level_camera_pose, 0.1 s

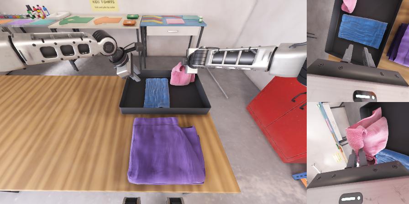R 181 328 583, 0 56 83, 0 83 -56, 8. L -76 322 458, 38 85 37, 7 37 -93, 30. Base. Head 0 48. Camera 517, 0 74 67, 100 0 0
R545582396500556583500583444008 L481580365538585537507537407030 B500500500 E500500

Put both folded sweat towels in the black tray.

R546585393500559581500581441006
